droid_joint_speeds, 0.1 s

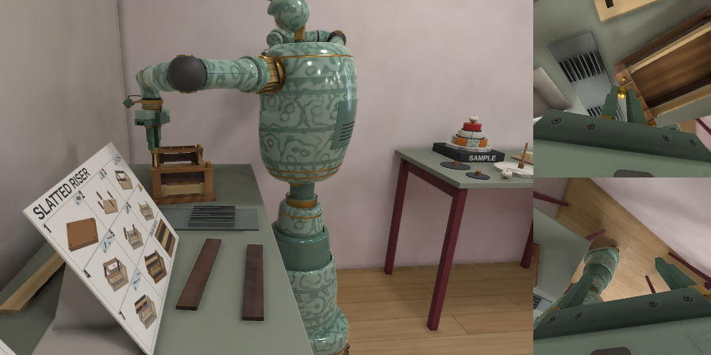R joints 166 63 -147 119 -96 106 -172, 361 -343 372, 0 -1 -100, -1 -100 1, 110. L joints 74 94 -75 123 119 -100 66, 326 444 202, 1 0 -100, 12 -99 0, 16. Torso joints 378. Base. Camera -614 1232 485, 51 -80 -31, -84 -55 4

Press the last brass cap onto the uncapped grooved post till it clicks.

[-0.01, -0.01, 0.01, -0.01, 0.01, -0.01, 0.00, 0.00, -0.06, -0.06, -0.05, -0.07, -0.06, 0.08, -0.09, 1.00, 0.000, 0.000, 0.000, 0.00]
